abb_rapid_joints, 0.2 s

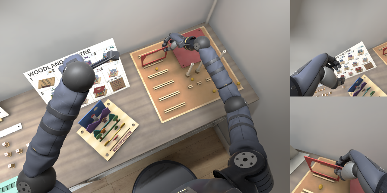R joints 38 40 -12 68 61 -56 12, 689 -397 140, 21 47 -86, 97 -23 11, 0, tips 15 40 124, 23 53 125, 5 53 125, -9 40 58, -21 40 53. L joints 98 13 -62 79 58 -103 55, 610 25 446, 0 0 -100, -100 0 0, 30, tips 15 -24 124, 21 -69 126, 4 -69 125, -12 -70 122, -27 -72 109. Torso joints 786. Base. Camera 249 27 1083, 28 -19 -94, -56 -83 0
T_ROB_R: MoveAbsJ [37.6,39.7,-11.9,67.6,61.2,-55.7,12.2], vmax, fine, tool0;
T_ROB_R: g_MoveTo 0.0;
T_ROB_R: Set_thumb [14.6,40.4,123.8];
T_ROB_R: Set_index [23.2,52.8,125.4];
T_ROB_R: Set_middle [5.3,53.0,124.9];
T_ROB_R: Set_ring [-9.4,39.9,58.5];
T_ROB_R: Set_little [-21.1,40.0,52.9];
T_ROB_L: MoveAbsJ [98.3,12.9,-62.1,79.0,57.9,-102.8,55.5], vmax, fine, tool0;
T_ROB_L: g_MoveTo 29.7;
T_ROB_L: Set_thumb [15.1,-24.4,124.4];
T_ROB_L: Set_index [21.0,-68.8,125.6];
T_ROB_L: Set_middle [4.1,-69.2,125.4];
T_ROB_L: Set_ring [-12.4,-70.2,121.7];
T_ROB_L: Set_little [-27.4,-72.3,109.3];
Set_torso [786.2];
Set_base [0.0,0.0,0.0];

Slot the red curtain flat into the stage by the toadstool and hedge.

T_ROB_R: MoveAbsJ [37.8,40.0,-11.8,68.4,61.2,-56.3,12.9], vmax, fine, tool0;
T_ROB_R: Set_thumb [17.1,58.5,116.7];
T_ROB_R: Set_index [21.1,43.0,121.5];
T_ROB_R: Set_middle [5.1,44.5,120.5];
T_ROB_R: Set_ring [-10.4,40.8,56.9];
T_ROB_R: Set_little [-20.9,40.6,52.0];
T_ROB_L: MoveAbsJ [98.3,12.9,-62.1,79.1,57.9,-102.8,55.5], vmax, fine, tool0;
T_ROB_L: g_MoveTo 29.2;
T_ROB_L: Set_thumb [15.2,-24.4,124.5];
T_ROB_L: Set_index [20.9,-69.0,125.6];
T_ROB_L: Set_middle [4.1,-69.1,125.4];
T_ROB_L: Set_ring [-12.5,-70.1,121.7];
T_ROB_L: Set_little [-27.3,-72.1,109.3];
